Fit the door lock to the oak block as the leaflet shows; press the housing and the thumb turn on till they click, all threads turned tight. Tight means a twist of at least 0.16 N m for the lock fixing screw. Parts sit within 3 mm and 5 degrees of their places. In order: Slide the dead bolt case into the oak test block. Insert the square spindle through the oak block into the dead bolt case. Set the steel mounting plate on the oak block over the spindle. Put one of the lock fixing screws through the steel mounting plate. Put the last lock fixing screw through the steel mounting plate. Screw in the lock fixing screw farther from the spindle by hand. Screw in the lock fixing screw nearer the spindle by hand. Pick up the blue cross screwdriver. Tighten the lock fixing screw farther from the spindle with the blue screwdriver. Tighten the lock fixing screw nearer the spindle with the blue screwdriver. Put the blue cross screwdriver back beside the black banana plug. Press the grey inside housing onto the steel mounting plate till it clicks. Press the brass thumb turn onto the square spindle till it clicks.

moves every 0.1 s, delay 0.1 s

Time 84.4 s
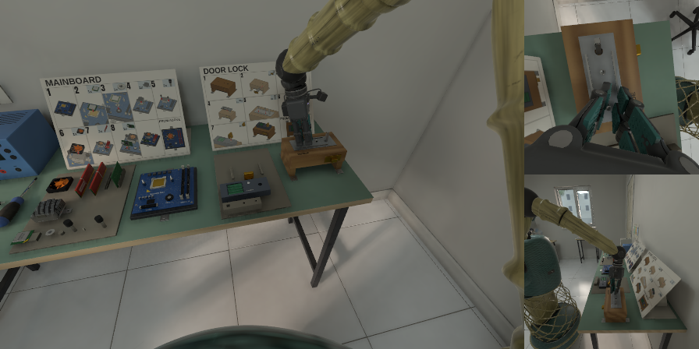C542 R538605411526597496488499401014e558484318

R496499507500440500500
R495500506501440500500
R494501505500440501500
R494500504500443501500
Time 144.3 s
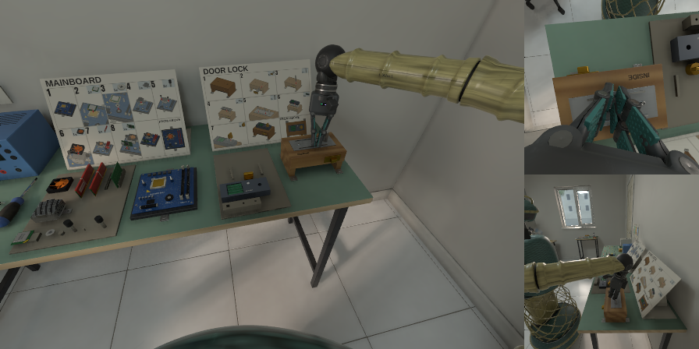C542 R548606410492597475405500532007e626540330

R495500505500554499500
R496500506500553500500e511483486
R497500506500552500500
R498500506499552500500
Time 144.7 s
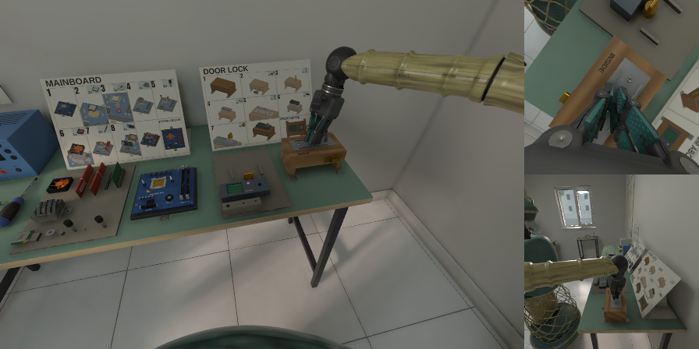C542 R546606413477597489456500590007e632536325

R499500506499551499500
R501500506499549499500
R502500505500548499500
R503500505500548500500
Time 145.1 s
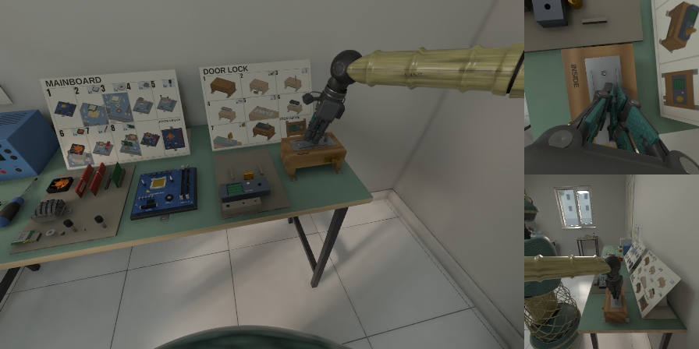C542 R546606415475597507527500596007e633526319

R504500504499548500500
R504500504499548500500
R505501502499548499500e468460496
R505501501499548499500e462460497
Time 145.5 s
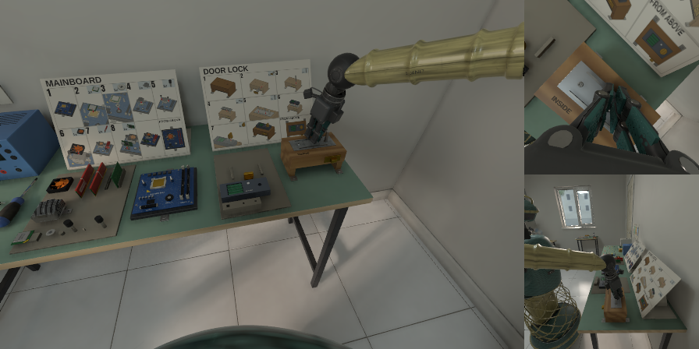C542 R547606418485596522583501556007e627513316

R505501500499548499500e458463499
R506501499499549499500e455467500
R505500498499546500500e456472501
R503500498499530500500e471483501
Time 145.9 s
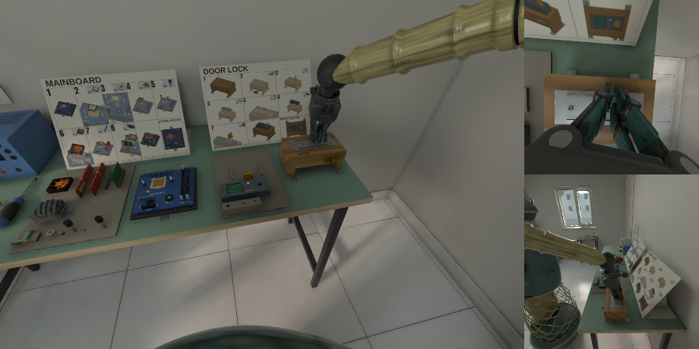C542 R550606418502597526599500489007e610497315

R501500499500512499510
R500500499500502500506
hold
hold
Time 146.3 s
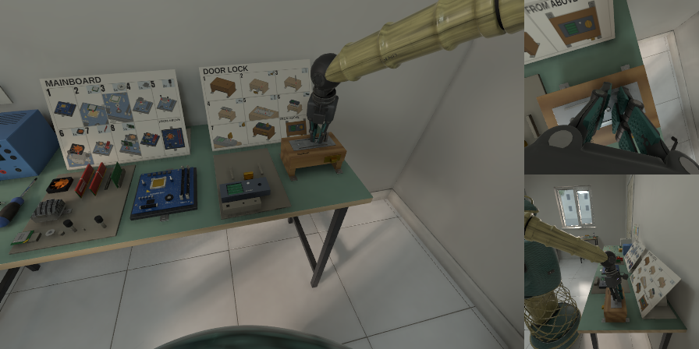C542 R551606418509597524593500464018e603493315

R499501500500497500500
R497499501500480500495
R495498501500462500500
R495497500500454500500
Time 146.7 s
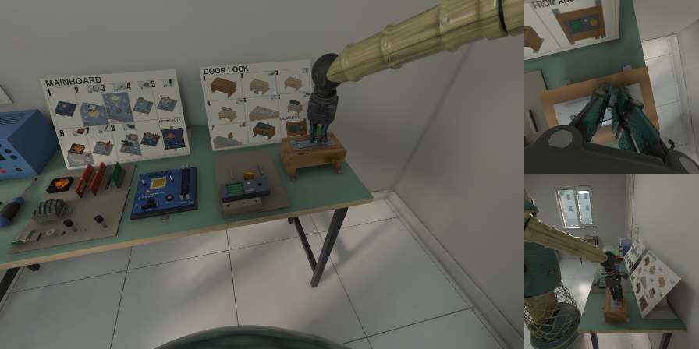C542 R550605418506597525597500475013e607495315

R494497499500452501500
R494498498500453501500
R495500498501453501500
R495500497501453501500
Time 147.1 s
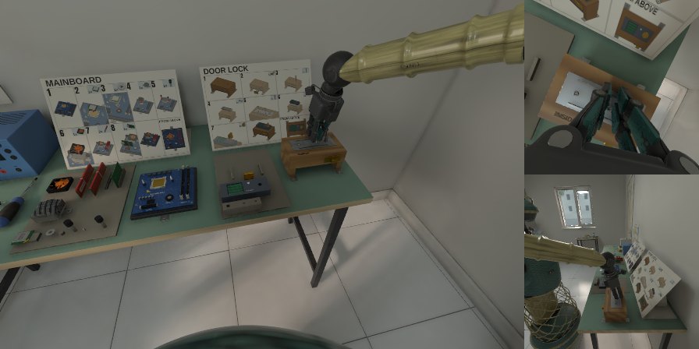C542 R548605417489597523590500543012e624508315

R496500495500453501500
R496500495500453501500e513531508
R497500494500453500500
R498500494500453500500
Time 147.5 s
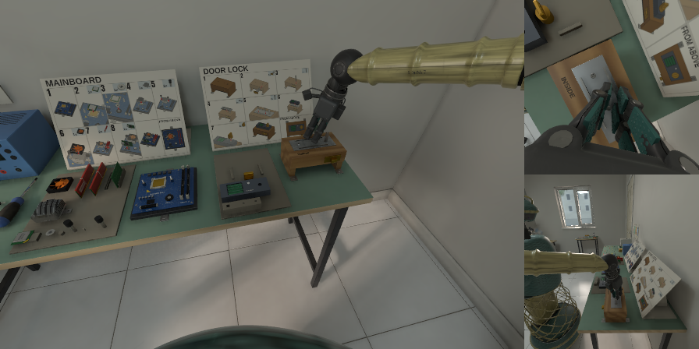C542 R546605415476597511541500591012e632523318

R499500494500452500500
R501500494500451500500
R501500494500449500500
R502500495500448500500
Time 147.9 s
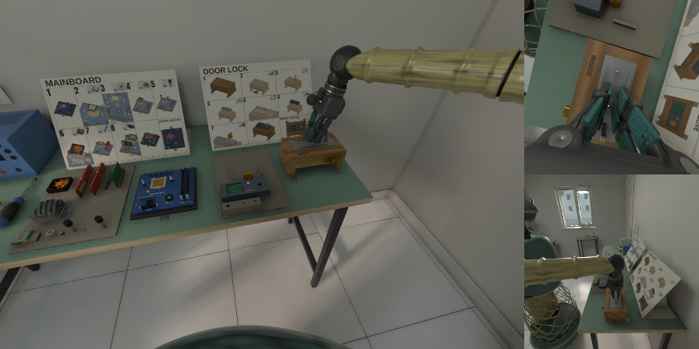C542 R546605413476597493472500596012e633533323

R504501495499448500500
R505501496499447500500
R505501497500446500500
R506501498501445500500
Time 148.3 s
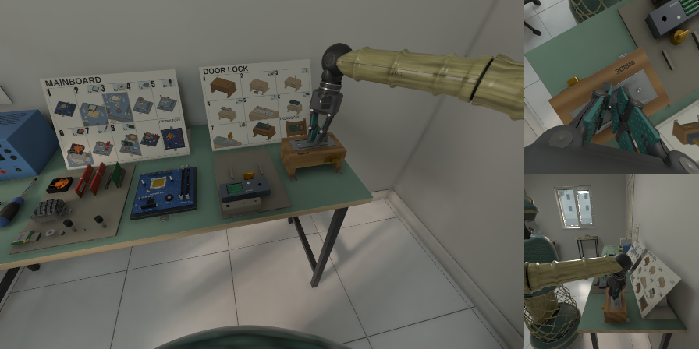C542 R548605411487597477412500548012e628540329

R507503499501444499500
R506504501500447499487
R503503501500467499500
R500501500500488499500
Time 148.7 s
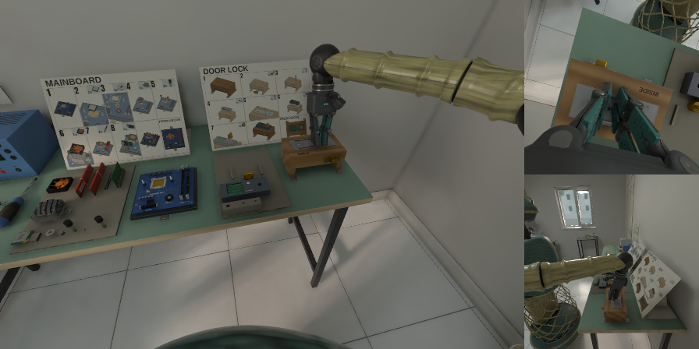C542 R551606410507597475404499470012e623542332

hold
R500501500
hold
R500501500500500500500
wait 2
R497501499500523500500
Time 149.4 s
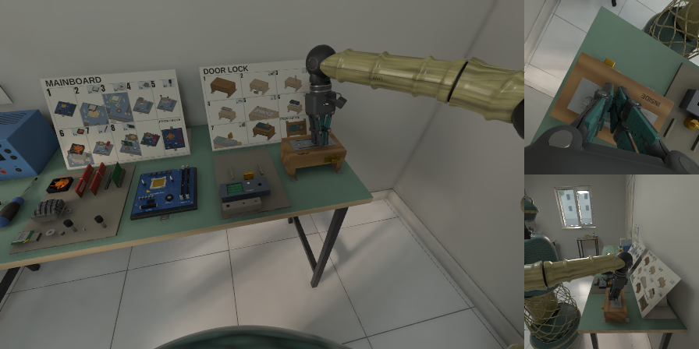C542 R551606411510597476408500460008e622542333

R494501499500546500500
R493501500500556500500e509494493
R493501501500557499500e512493490
R493500503500556499500e513492489
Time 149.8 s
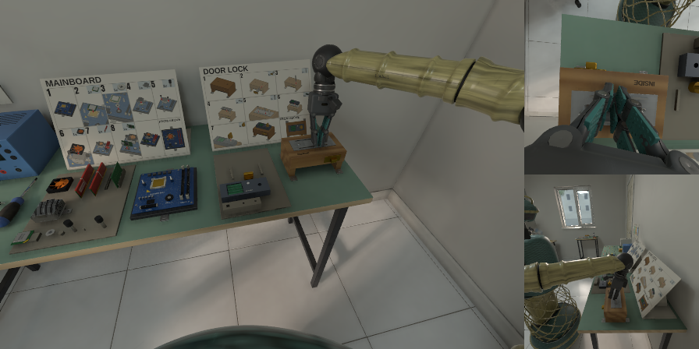C542 R549606410496597474401499512008e625541331

R494500504500555499500
R495500505500554500500
R496500505500553500500
R497500506499553500500
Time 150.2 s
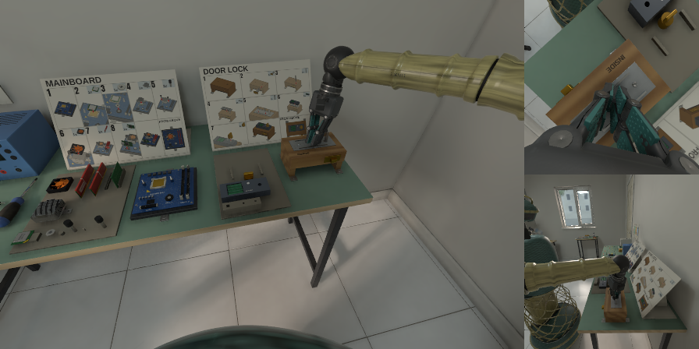C542 R547606412479597485439500579008e631537326

R498500506499551500500
R499501506499550499500
R500501506499550499500
R502500505499549500500
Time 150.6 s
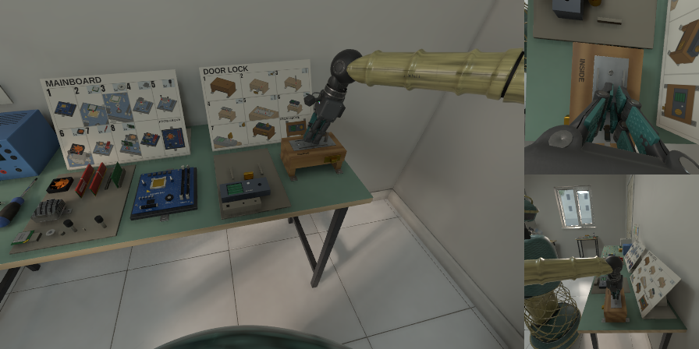C542 R546606415474597503510500600008e634530321

R503500505500548500500
R503500504499548499500e481463493
R504501504499548499500e474461495
R505501503499548499500e470461496
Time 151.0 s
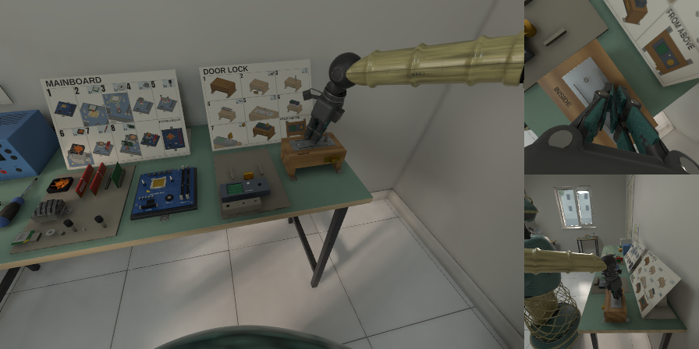C542 R547606417482596519572500569008e629517317

R505501501500548500500e466463497
R506501500499548500500e462465498
R506501499499548500500
R505501499499546499500
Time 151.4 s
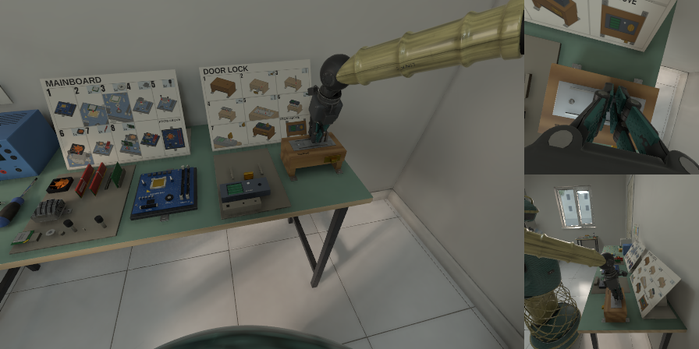C542 R549606418498597526600501507007e616501315

R503500499500530499500
R501500499500512500510
R500500499500503500506
hold
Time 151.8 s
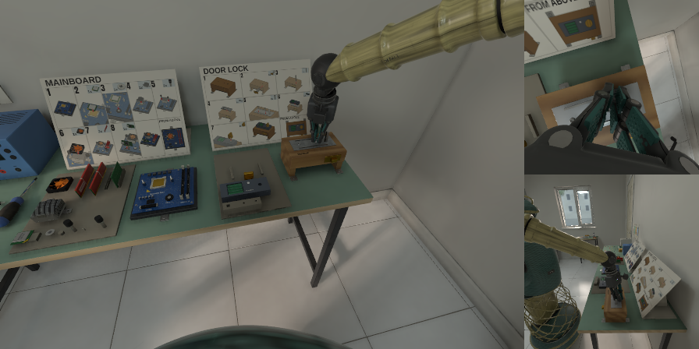C542 R551606418509597524593500464010e605494316

hold
R499501500501497500500
R497499500500480501500
R495498501500461501500
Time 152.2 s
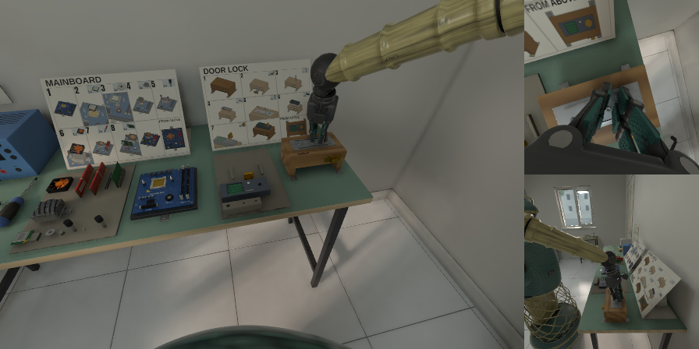C542 R551606418509597524594500465013e604494316

R496497501500453501500
R495498499500452500500
R493498498501452500500
R494499497500453501500
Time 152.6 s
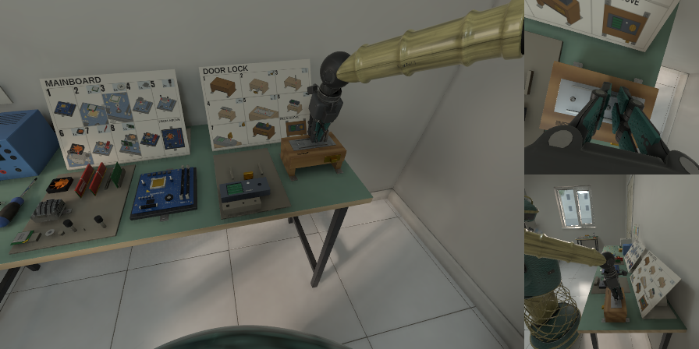C542 R548605418493597524596500527014e620505315

R496500497500454501500e525534504
R496500496500454501500e518532506
R496500495500453501500e513532508
R497500494500453501500
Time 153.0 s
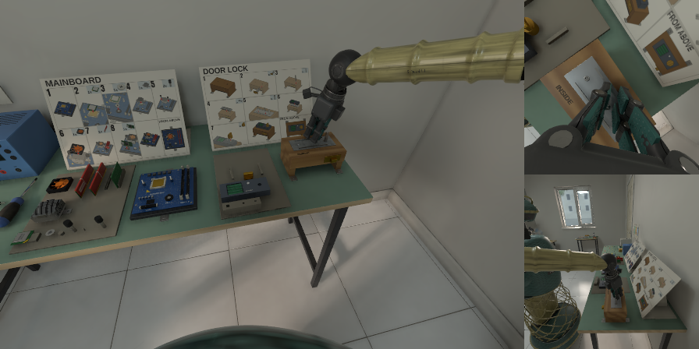C542 R546605416479597515557500582014e631520317

R499500494500452501500
R499500494500451500500
R500501494500451500500
R501500494500450500500
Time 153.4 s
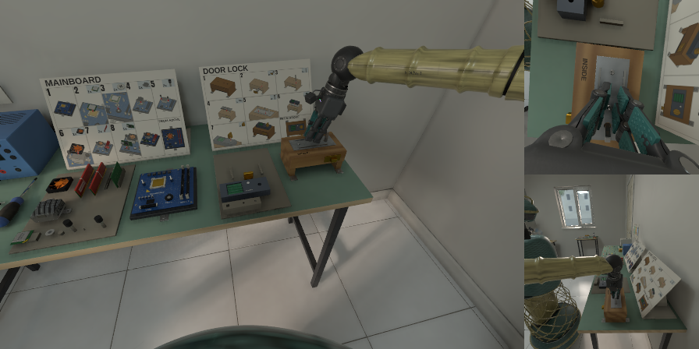C542 R546604414474597497489500599014e633532321

R502500495500449500500
R503500495500448500500
R505501496500447500500
R506501497500445499500
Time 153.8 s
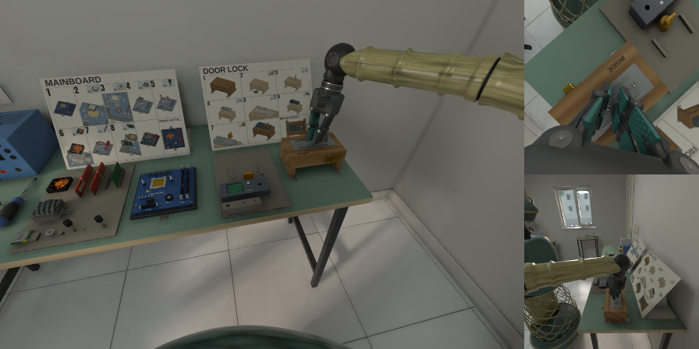C542 R547604411483597480424500565014e629539327

R506502498500445499500
R506503499500444499500
R506504501501447500486
R504502501500467500500
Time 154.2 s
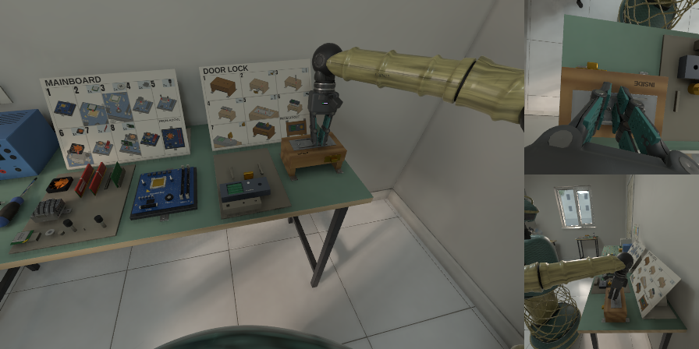C542 R550605410503597474401500489014e624542332

R501501500500488499500
hold
hold
hold
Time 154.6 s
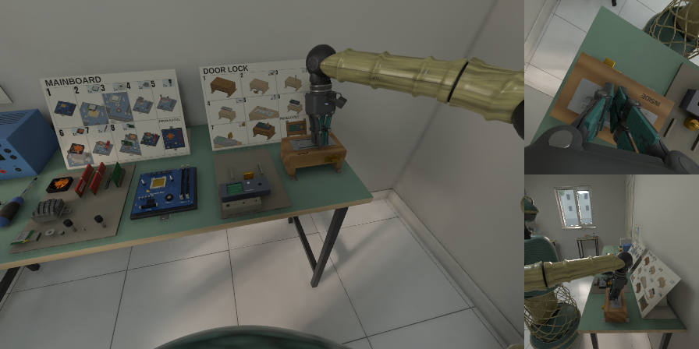C542 R551606411510597476408500460007e622542333

R497500499500523500500
R494500499500546500500
R493500500500556500500e510496493
R493500501500557499500e512492490
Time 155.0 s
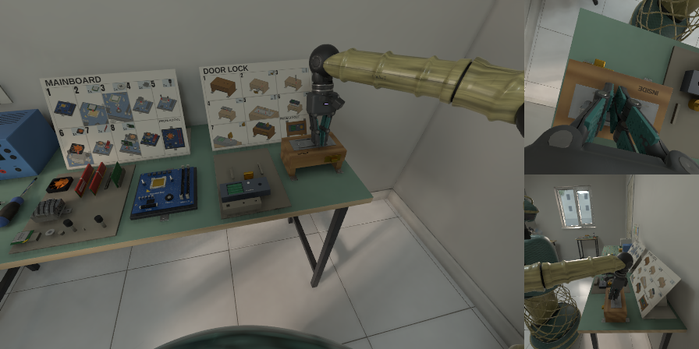C542 R550606410502597474400500491007e624542332

R493500503500556499500
R494500504500555500500
R495500505500554500500
R496500505499552500500
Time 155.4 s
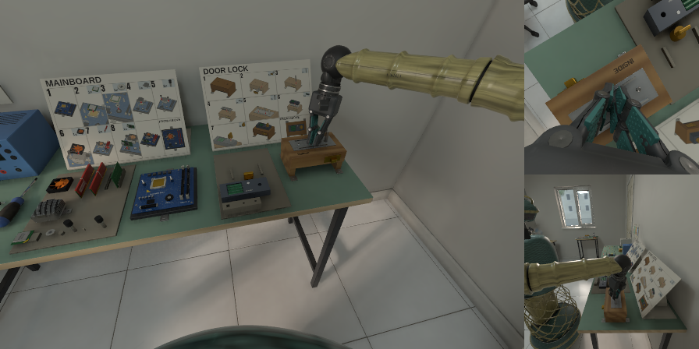C542 R547606411483597481426500567007e629539327

R497500506499551499500
R498500506499550499500
R499500506500550500500
R501500506500549500500
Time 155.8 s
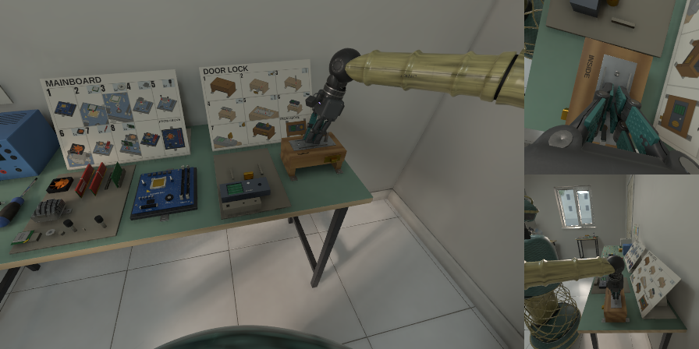C542 R546606414474597498492500600007e633533322

R502500505499548500500
R503500505499547500500e488466491
R503500504499546499500e482464493
R504500503499546499500e478465495
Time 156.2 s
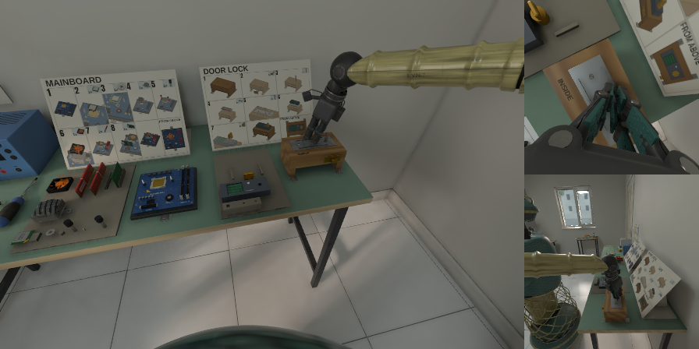C542 R546606417478596516559500581007e632521317

R505500502499547500500e473464496
R505501501499547500500
R505501500499547499500
R506501499499548499500
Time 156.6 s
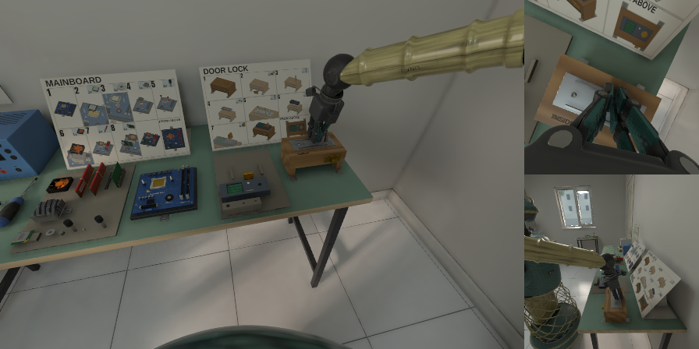C542 R548606418493596525597501526007e621506316

R506501498499547499500
R503500498500532500500
R501500499500513500510
R500500499500502500506
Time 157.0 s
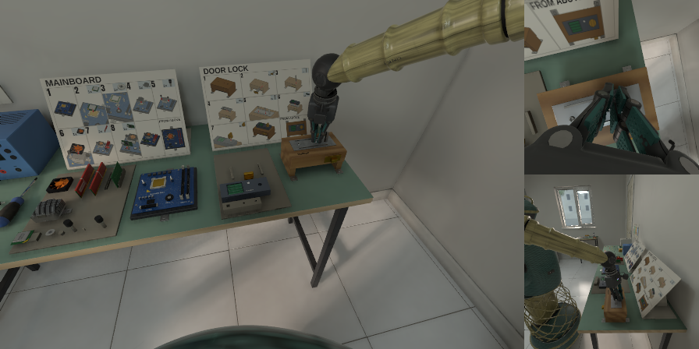C542 R551606418509597524594500465007e607495316

hold
hold
hold
hold
